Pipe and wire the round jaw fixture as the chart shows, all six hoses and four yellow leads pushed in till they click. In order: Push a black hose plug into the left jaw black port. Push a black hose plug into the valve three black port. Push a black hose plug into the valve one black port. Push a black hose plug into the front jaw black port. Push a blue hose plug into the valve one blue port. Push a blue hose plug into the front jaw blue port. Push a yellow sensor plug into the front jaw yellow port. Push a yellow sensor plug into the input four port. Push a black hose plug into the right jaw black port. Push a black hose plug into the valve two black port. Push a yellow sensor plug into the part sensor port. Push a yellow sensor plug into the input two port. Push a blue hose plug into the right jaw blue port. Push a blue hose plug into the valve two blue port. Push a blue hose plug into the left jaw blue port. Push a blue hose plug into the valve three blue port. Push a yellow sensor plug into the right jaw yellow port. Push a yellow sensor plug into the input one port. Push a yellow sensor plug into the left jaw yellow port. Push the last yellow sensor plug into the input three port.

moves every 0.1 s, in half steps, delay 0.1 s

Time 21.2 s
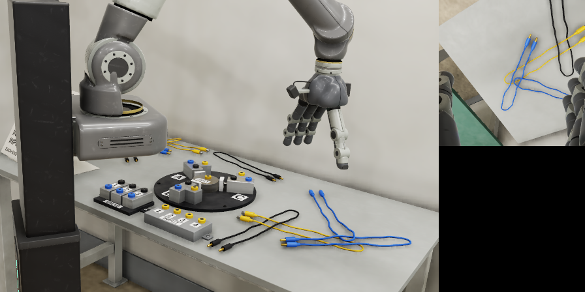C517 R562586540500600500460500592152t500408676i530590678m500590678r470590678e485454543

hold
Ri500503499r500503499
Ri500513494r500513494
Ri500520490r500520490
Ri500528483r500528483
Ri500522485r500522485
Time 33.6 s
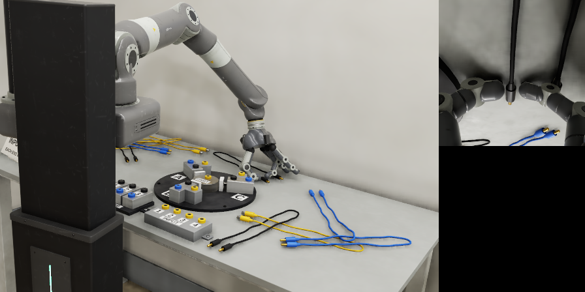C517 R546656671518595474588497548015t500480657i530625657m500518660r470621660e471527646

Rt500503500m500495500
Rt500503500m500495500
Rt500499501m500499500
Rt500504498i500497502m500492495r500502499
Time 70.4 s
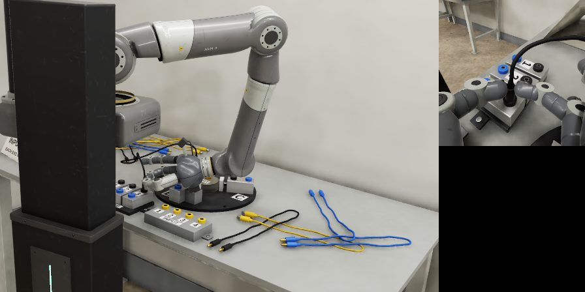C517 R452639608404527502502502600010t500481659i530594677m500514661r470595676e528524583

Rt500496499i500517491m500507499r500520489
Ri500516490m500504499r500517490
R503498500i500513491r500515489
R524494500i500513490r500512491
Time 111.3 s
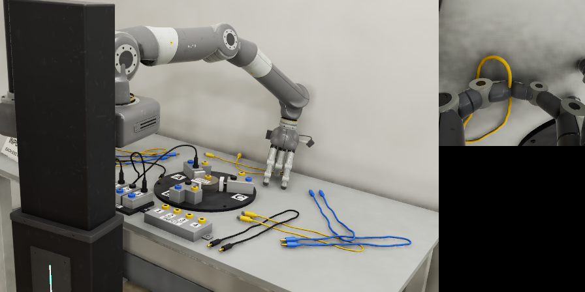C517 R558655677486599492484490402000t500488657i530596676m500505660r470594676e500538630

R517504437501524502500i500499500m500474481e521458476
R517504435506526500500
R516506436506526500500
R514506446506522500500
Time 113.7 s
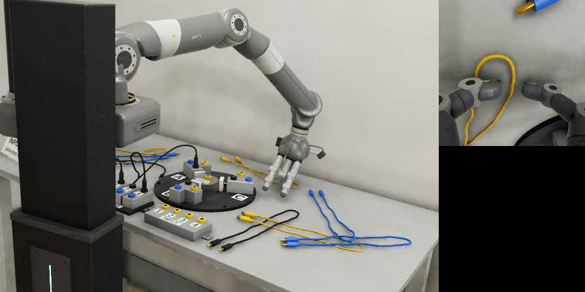C517 R563656659484599498459491409023t500476658i530625657m500522660r470625657e506527623

R493436504500496500500
R463420516498484504500
R431422534495468507500
R405448549491456508500
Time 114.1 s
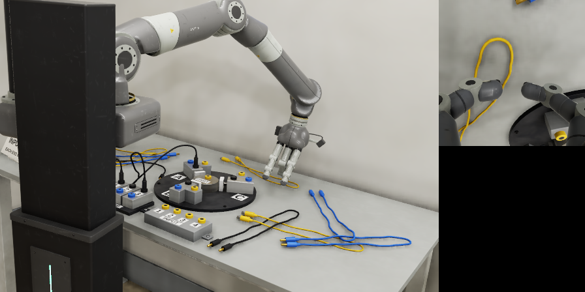C517 R558642661483598496467491406022t500476658i530625657m500522660r470625657e499513625

R387474556491448508500
R380488557491446505500
R379490555491448502500e428478539
R379488555495452497500e423470533
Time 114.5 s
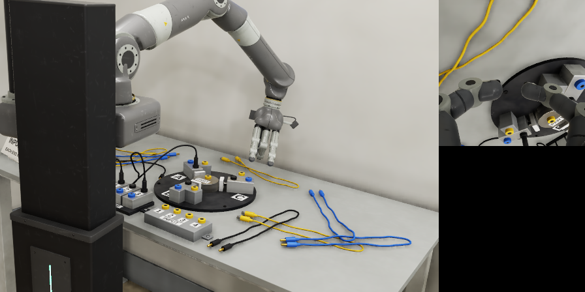C517 R534636673483597484506485401022t500476658i530625657m500522660r470625657e484507634

R379488553498454494500e416466528
R379488553501454492500e413466525
R380490554502458493500e418470518
R380492557505460496500
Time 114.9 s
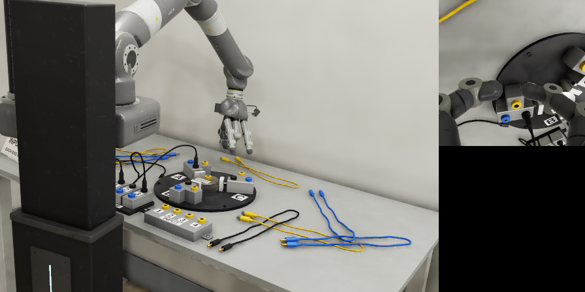C517 R507633685495598479539483410022t500476658i530625657m500522660r470625657e466499639

R384496559504460499500
R385500560503462500500
R385502563503464503500
R388506563502466506500
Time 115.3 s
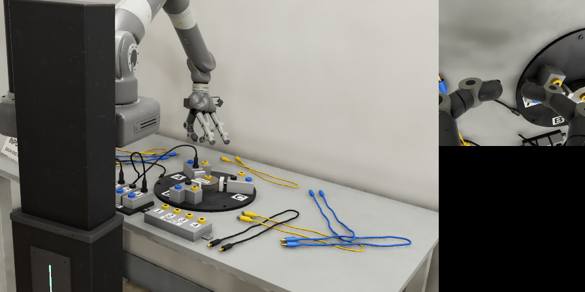C517 R481633698502598481564484425022t500476658i530625657m500522660r470625657e451499643

R389510565502466509500
R391518563502466509500
R398524560501468507500
R423534546501476504500e480552520
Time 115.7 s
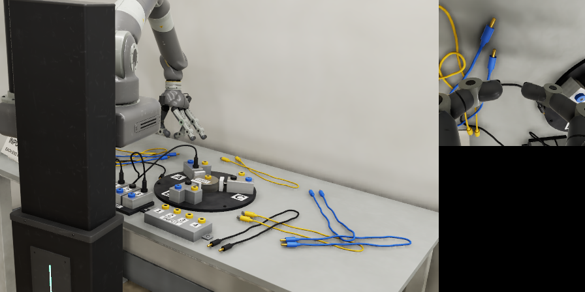C517 R457636713502599483582489444022t500476658i530625657m500522660r470625657e442509648

R451540529503484503500e493546517
R479528513e497526508
Re498504501
R502500499501500502500
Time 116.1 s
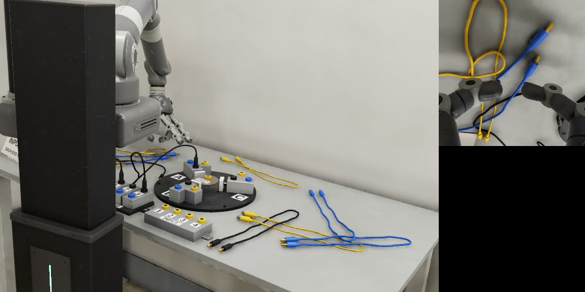C517 R448642718502599483588490453022t500476658i530625657m500522660r470625657e440515650

hold
hold
B501500500
R500498500 B510500500
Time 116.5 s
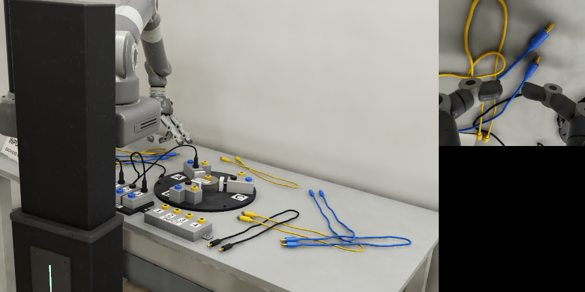C517 R448642718501599484588491453022t500476658i530625657m500522660r470625657e441515650

B525500500
B536500501
B538500502
B529500502
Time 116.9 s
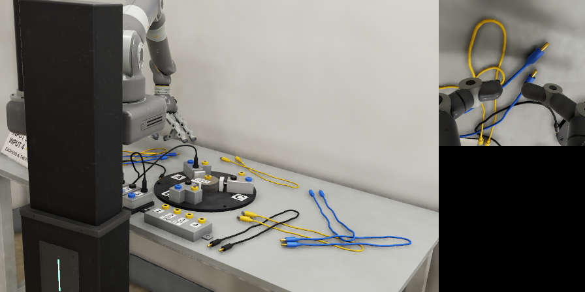C517 R454642729501599484588491453022t500476658i530625657m500522660r470625657e447515663

B514500502
hold
hold
hold
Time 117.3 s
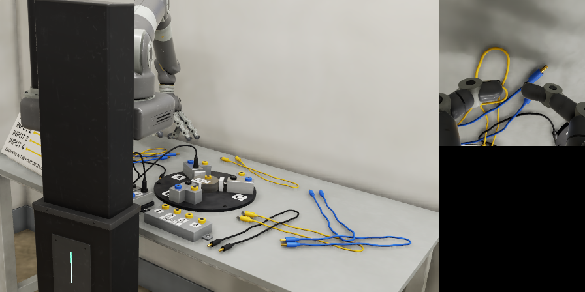C517 R454642734501599484588491453022t500476658i530625657m500522660r470625657e448515666

hold
hold
hold
hold
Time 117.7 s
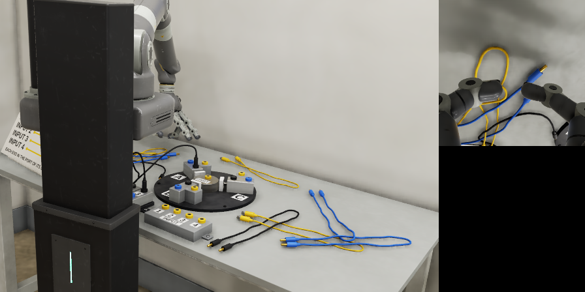C517 R455642734501599484588491453022t500476658i530625657m500522660r470625657e448515666

hold
R500522500501502502500
R497546500
R499558498500502503500
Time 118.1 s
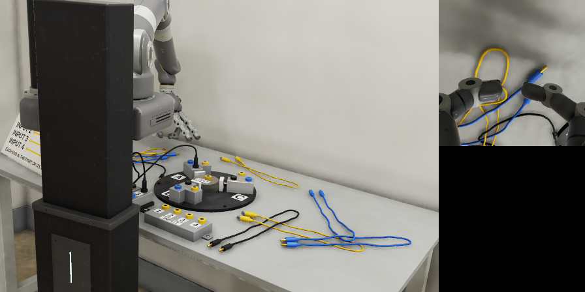C517 R455645734500599484588492452022t500476658i530625657m500522660r470625657e448519667

R497554500
R500540500
R499528498
hold
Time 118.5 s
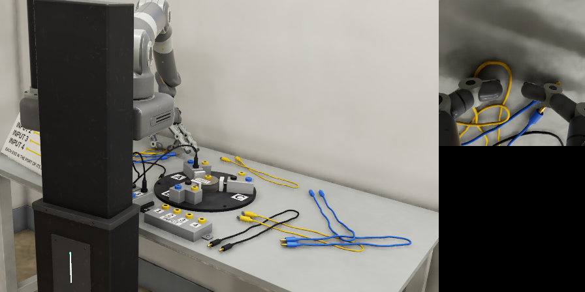C517 R455656734499599484587493452022t500476658i530625657m500522660r470625657e449526668

hold
R502504499t500504500m500495500
hold
Rt500504500
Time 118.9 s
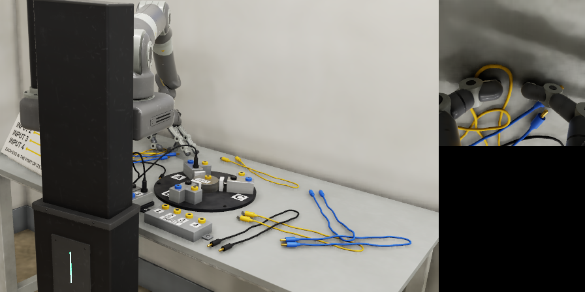C517 R454656734499599484587493452019t500478658i530625657m500520660r470625657e449526668

Rt500504500m500495500
hold
Rt500503500m500495500
Rt500504500m500495500
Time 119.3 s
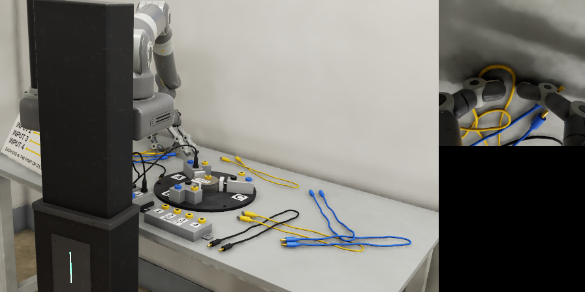C517 R454656734499599484587493452010t500481658i530625657m500514660r470625657e449526668

Rm500495500
Rt500504500m500495500
Rt500504500m500495500
Rt500504500m500495500
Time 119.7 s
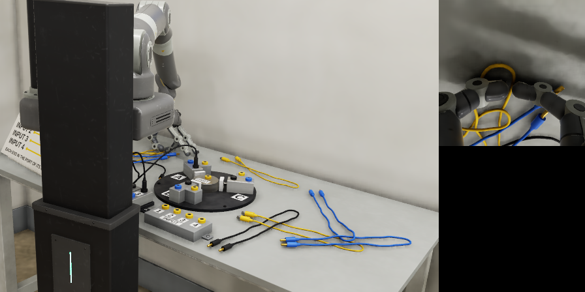C517 R454657734499599484587493452001t500484658i530625657m500509660r470625657e449526668

Rt500504500m500495500
Rt500504500m500495500
Rt500505500
Rt500503498i500499501m500494497r500499501
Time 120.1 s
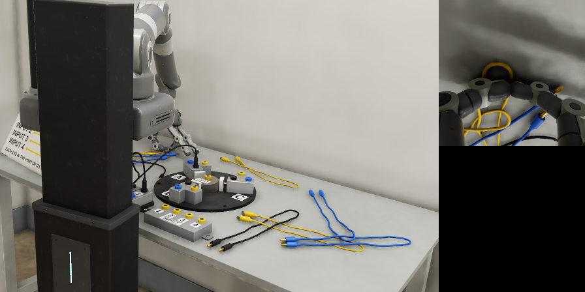C517 R455656734499599484587493452000t500487659i530625657m500506661r470625657e449526668

Rt500510493i500493506m500484489r500494505
Rt500516489m500475481r500493506
Rt500518488i500493506m500472479r500492506
Ri500492506r500492506
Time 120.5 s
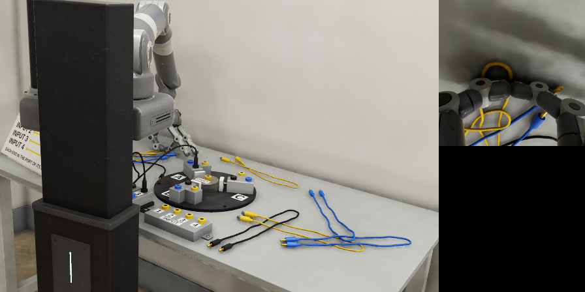C517 R455656734499599484587493452000t500487659i530619661m500506660r470619661e449526668

R500504497500500500500i500492506m500473479r500492506
Ri500492506r500492505
Ri500492505r500492505
Ri500492505r500492505
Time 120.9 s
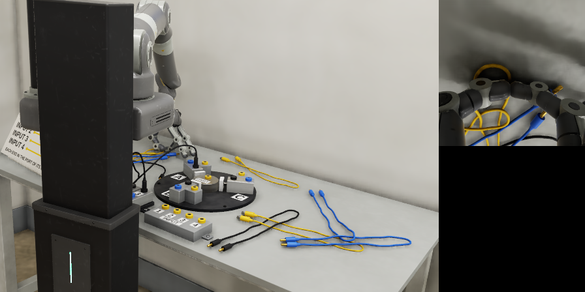C517 R455656734499599485587493452000t500487659i530612667m500506661r470609668e449525668

R499498498500500500500i500492505r500492505
R499484498503500500500i500492505r500492505
R500470500504500499500t500518487i500492505m500472479r500492504
R500464500504500499500i500494503
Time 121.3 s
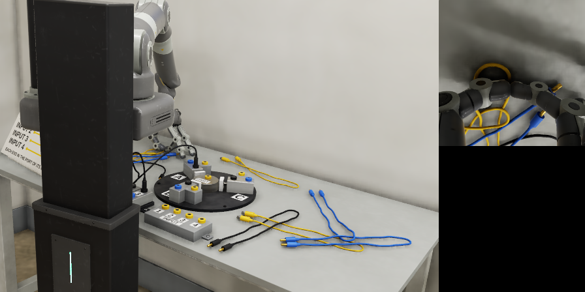C517 R455654734500599486587493451000t500487659i530605672m500506661r470600674e448521667

R500472500t500517488i500495502m500474480r500496502
R500488500502500499500t500514491i500495503m500478485r500494502
Rt500511493i500493503m500483489r500494503
Rt500510494m500485491r500496501
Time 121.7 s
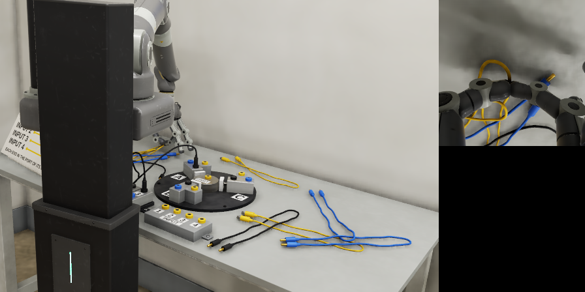C517 R454649734501599488587493451000t500487659i530599675m500506661r470593677e448517667

Ri500498501m500485490r500501500
Ri500499500
R499484498502500499500
R497454497507500496500i500499500r500501499
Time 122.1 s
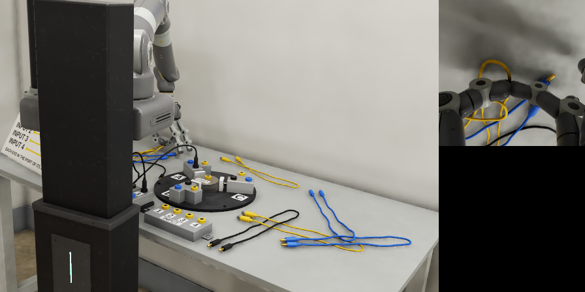C517 R455649734501599488587493451000t500487659i530594677m500506661r470593677e447516666

R493428495512498495500t500511493i500501499m500484489
R489416494514498495500
R486414491516500494500t500510493m500485490
R487412488515500492500r500501500e480412453
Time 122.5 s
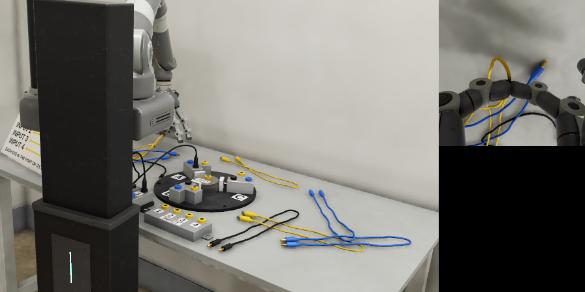C517 R453634733505600498587495451000t500487659i530594676m500506661r470594676e443497659

R484412485515500492500
R483412483513500494500t500512492m500482488
R481414482513500494500t500510494m500485490
R480414480515500492500t500511493m500484489
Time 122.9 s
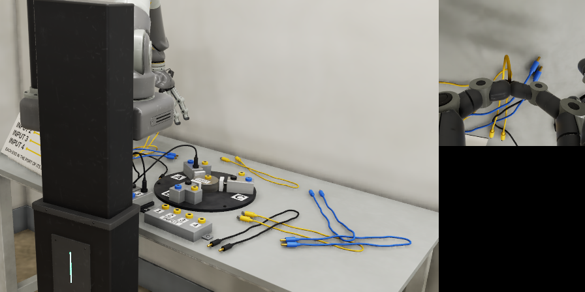C517 R449614730510599510587496451000t500487659i530594676m500506661r470595676e438479646

R480414480515502492500t500513492m500481487
R481414482515502492500t500510493i500499501m500485490r500499500
R481416482515500492500t500512492m500482488
R481416482515500492500t500513491i500500501m500480486
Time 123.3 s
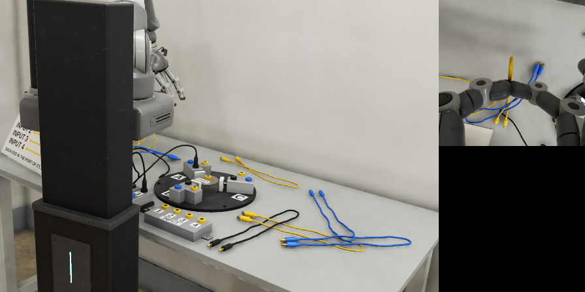C517 R445595726515596522587498450000t500487659i530594676m500506661r470594677e432465631

R481416482513502494500t500515490m500477484r500501500
R481414482513502494500t500517488m500475481
R481414482513502491500t500518487i500500499m500473479
R480414480513502491500t500519486i500501499m500472477
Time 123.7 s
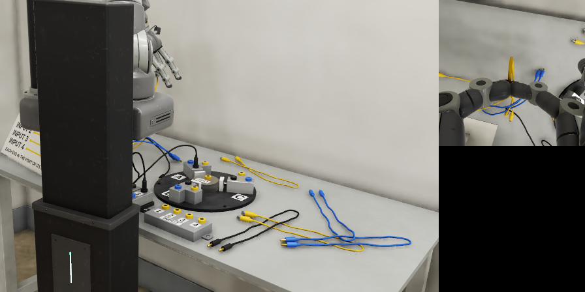C517 R441576722520592532586499449000t500487659i530594677m500506661r470595676e429456615

R481418482515500492500i500500499
R484424482513500494500
R489446488509502495500
R495474497505502496500
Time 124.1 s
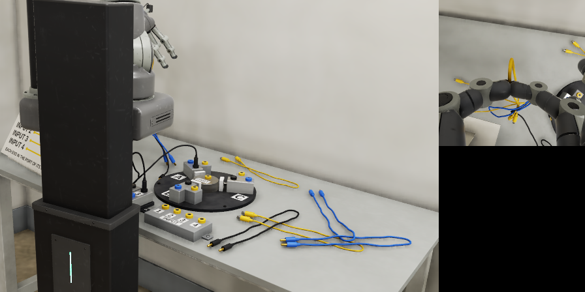C517 R437558718524587542586501449000t500488659i530594676m500506661r470595676e430450602

hold
hold
hold
hold
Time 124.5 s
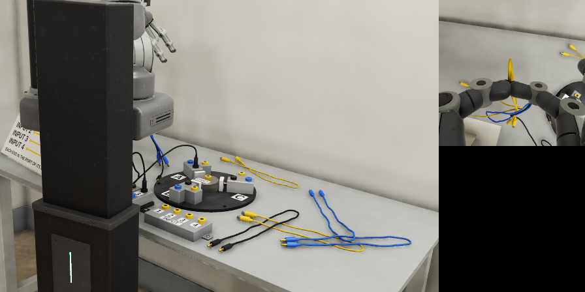C517 R437557718526587543586500448000t500488659i530594676m500506661r470595676e429450602

hold
hold
hold
hold
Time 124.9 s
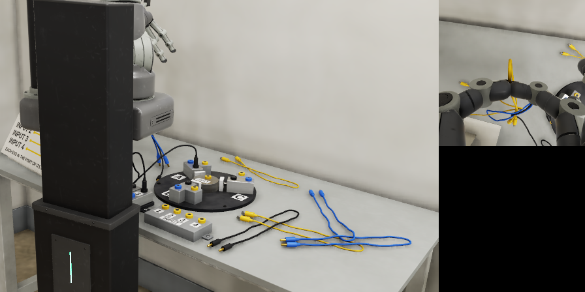C517 R437557718526587543586500448000t500488659i530594676m500506661r470595676e429450602

R494500521500498500500
R489498542
R487500552502498499500
R485498550502496499500
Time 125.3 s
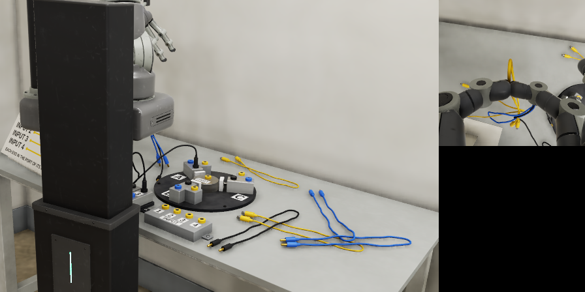C517 R435557724526587543586500449000t500488659i530594676m500506661r470595676e427453608

R487496549
R488498550503498500500
R487498552503496500500
R488496550503496500500
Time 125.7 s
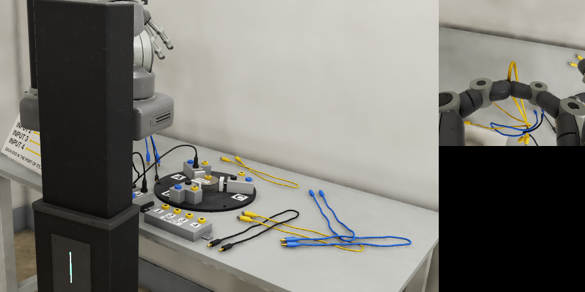C517 R432557735525586544587500451000t500487659i530594676m500506661r470595676e424457616

R490496549503496500500
R488498550503496500500e499522538
R487498552e499524538
R488498550503496500500
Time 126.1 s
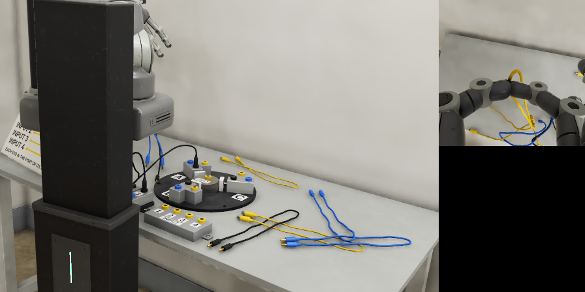C517 R430556746524586546588500453000t500487659i530594676m500506661r470595676e423462624

R487498549
R487498549503498500500
R487498549502496499500
R487498546
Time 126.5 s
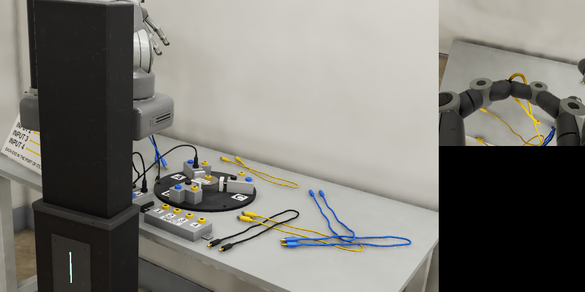C517 R427556757524585547589500455000t500487659i530594676m500506661r470595676e422469632

R492498528503498500500
hold
hold
hold
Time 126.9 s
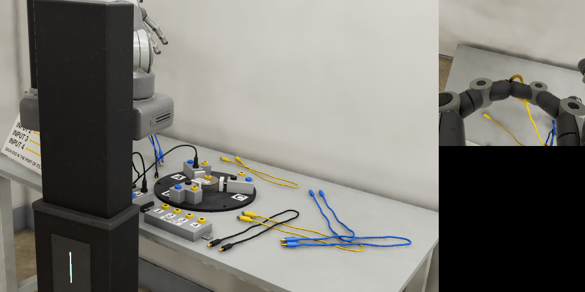C517 R425556762523585548590500456000t500487659i530594676m500506661r470595676e421471635

hold
hold
hold
hold
